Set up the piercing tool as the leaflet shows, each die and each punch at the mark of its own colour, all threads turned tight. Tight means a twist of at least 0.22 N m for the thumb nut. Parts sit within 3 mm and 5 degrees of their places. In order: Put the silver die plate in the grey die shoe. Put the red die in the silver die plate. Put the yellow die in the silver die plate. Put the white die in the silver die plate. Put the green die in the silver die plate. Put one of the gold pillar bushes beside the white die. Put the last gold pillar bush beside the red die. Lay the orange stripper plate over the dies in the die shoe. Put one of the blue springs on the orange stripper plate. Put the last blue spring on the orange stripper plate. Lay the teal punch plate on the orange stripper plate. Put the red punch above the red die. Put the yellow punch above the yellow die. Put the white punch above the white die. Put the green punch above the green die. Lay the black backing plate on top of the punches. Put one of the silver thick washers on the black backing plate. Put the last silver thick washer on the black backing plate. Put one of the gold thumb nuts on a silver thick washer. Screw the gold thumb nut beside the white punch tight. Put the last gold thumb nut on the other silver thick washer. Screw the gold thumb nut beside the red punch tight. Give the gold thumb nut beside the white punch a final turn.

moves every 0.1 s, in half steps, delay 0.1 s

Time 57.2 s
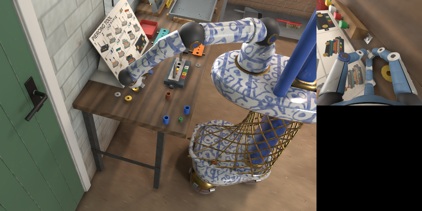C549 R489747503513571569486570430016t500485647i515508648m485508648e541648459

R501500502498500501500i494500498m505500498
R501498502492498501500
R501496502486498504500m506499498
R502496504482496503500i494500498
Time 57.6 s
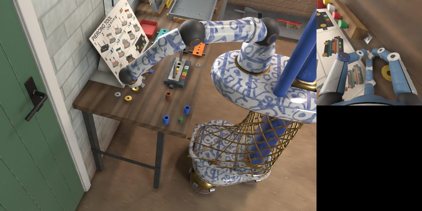C549 R489747503512574566486568427016t500486646i514508648m485508647e542646460

R502496504480494504500
R500494504476494506500i493499497m507499497
R500494506474494505500
R500494506471492503500m508498497
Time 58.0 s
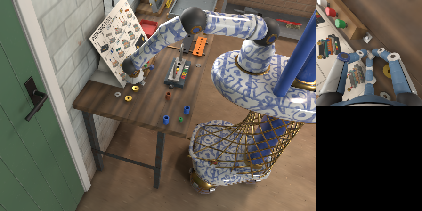C549 R489747503506584554487554417015t500486646i514508647m485508647e542637465

R500494504471492503500i493499497
R500494504474492505500m509498497
R500496506474490505500i492498497
R500496506471490503500i492498496
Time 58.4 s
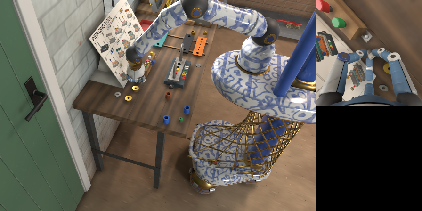C549 R489746504501593536492536407015t500486646i514508647m486508647e543628476

R499496507470492502500m509498496
R499496509472494501500i491498496
R499498507473494503500m510498496
R499498509472494501500i490499496m510498496
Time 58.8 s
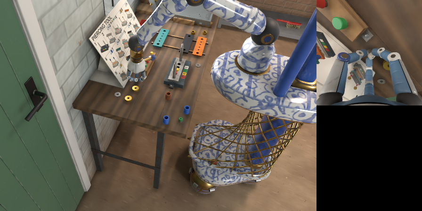C549 R489746505498599515497515401015t500486646i514507647m486507647e545623491

R499498509472494501500
R499500509472496501500
R499500509472498501500m511498496
R500500511472500501500i489499496
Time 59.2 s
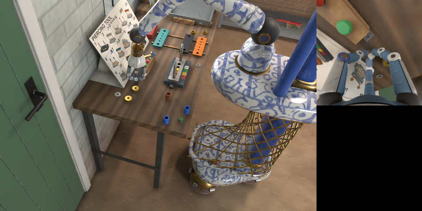C549 R489746505497600494500494400014t500486646i514507647m486507647e547624507

R502500510472500501500
R500500511475500502500
R501500508477500501500t500495500i493502496m507500496
R500502506480500500500t500491500i497504496m502503496
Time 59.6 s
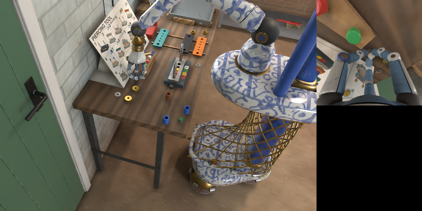C549 R489746507496597475501475403015t500486646i514507647m486507647e551629522

R500502504487500501500i498505496m501504496
R501500502494500500500i499504497m500504497
Ri500503498m499503498
Ri501501500m499502500
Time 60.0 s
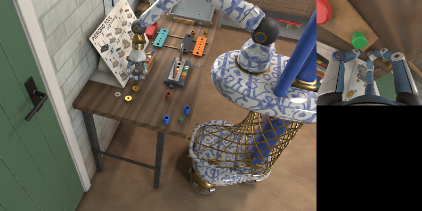C549 R489746507496594467501467406025t500477646i515513644m485511644e552633528

Ri502501501m498501501
Rm498501501
Ri504499502m497499502
Ri504498502m497499502
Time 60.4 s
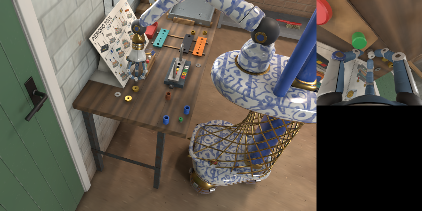C549 R489746507496594467501467406028t500477646i517514645m483513645e552633528

hold
hold
R500484500
R500468500503500501500
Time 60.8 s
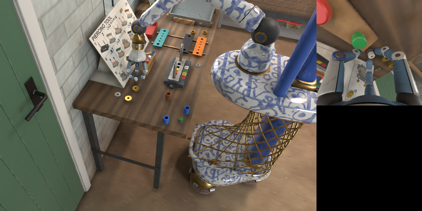C549 R489745507496594467501467406031t500477646i521512646m480512646e553632528

R501458497510500504500i499500500
R501458493520500507500
R501474487533500512500
R502492484544498516500
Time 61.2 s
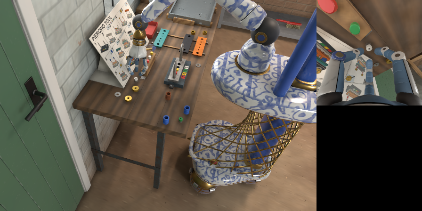C549 R489738507492597478502478402030t500477646i520512646m480512646e554623524

R502500484544498516500
R500504485539500516500
R498514490526500511500
R500522496513500505500
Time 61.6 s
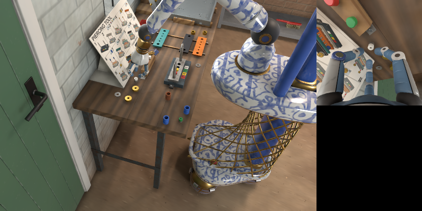C549 R489738504480598507504508400030t500477646i520512646m480512646e552612501

R500518500507500501500
hold
hold
hold
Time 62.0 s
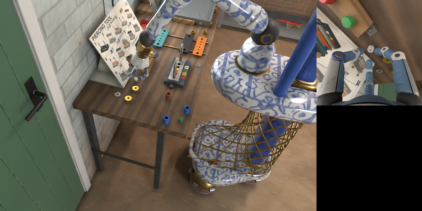C549 R488741505479597511503512401030t500477646i520512646m480512646e550614494

hold
hold
hold
R501512502
R502524504t500502500i498499500m502499500
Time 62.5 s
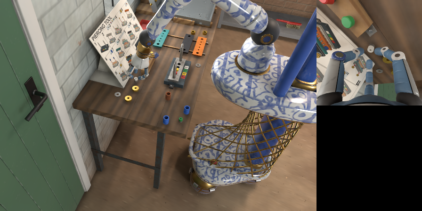C549 R488741505479597511503512401030t500477646i520512646m480512646e550614494

R501526502t500504500i496497500m504498500
R503522501t500504500m504497500
R500512500t500504500i496497500m504497500
Rt500504500i496498500m504497500
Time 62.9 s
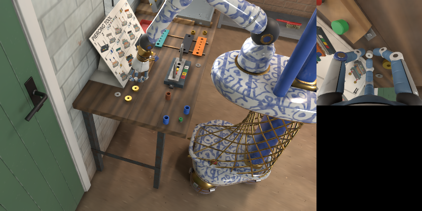C549 R489746505479597511503512401022t500481646i516509646m483510647e548617494

Rt500504500i496498500m504498500
Rt500504500i496498500m504498500
Rt500502500i498499500m505498500
R501496502t500502499i496498498m504498498
R503482501500504500500t500506497i491495495m509495495
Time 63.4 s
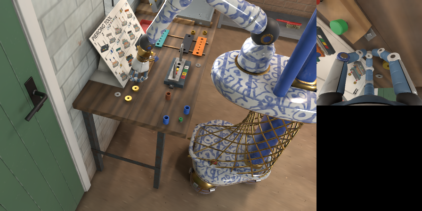C549 R489746505479597511503512401015t500484647i513508647m487508647e548617494

R508466499498508501500t500509496i488493493m511493493
R529454492498520501500t500507496i491495495m508495495
R556448489497532499500i492495496m507495496
R576446490497540497500t500508496i492494495m507494495
